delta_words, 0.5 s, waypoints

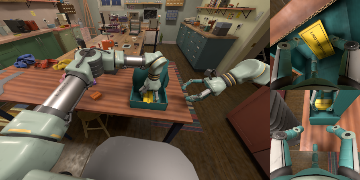R 281 347 331, -74 67 8, 43 38 82, 71, tips 0 -43 146, 38 22 146, -38 22 147. L 97 426 393, 0 100 0, -99 0 12, 64, tips 0 48 146, 30 -21 146, -30 -21 145. Base. Camera 470, 0 68 73, 100 0 0

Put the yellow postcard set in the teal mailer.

R right 0 open 1t500500500i500500500m500500500 L down 26 tipaway 0 close 15t500486498i497510498m503510498 B500500500
